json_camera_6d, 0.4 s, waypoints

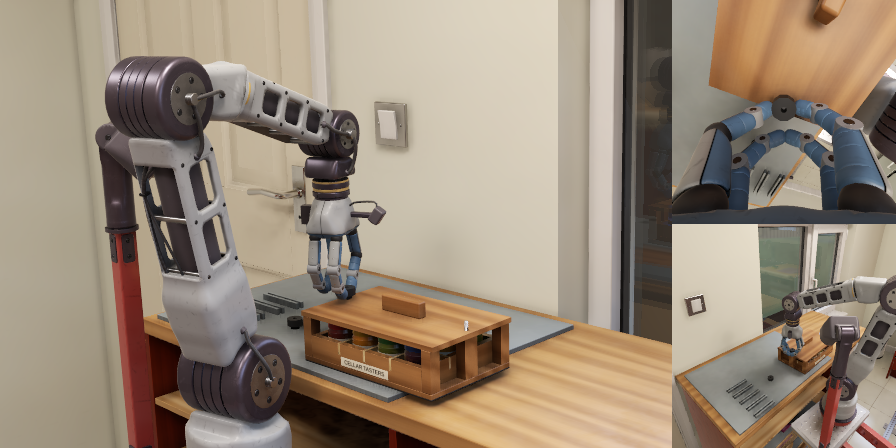R 0 102 1774, 5 97 22, -39 22 -89, 20, tips 18 -18 146, 18 18 146, -18 6 142, -18 -5 142. Base. Camera 601, -5 -97 -22
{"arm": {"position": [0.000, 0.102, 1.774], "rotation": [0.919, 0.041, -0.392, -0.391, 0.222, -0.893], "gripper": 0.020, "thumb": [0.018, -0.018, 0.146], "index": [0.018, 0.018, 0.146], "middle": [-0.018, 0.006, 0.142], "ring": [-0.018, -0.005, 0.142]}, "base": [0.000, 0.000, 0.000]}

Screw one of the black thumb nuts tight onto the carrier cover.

{"arm": {"position": [0.000, 0.102, 1.773], "rotation": [0.943, 0.026, -0.332, -0.329, 0.225, -0.917], "gripper": 0.023, "thumb": [0.018, -0.020, 0.147], "index": [0.018, 0.019, 0.146], "middle": [-0.018, 0.007, 0.142], "ring": [-0.018, -0.006, 0.142]}, "base": [0.000, 0.000, 0.000]}
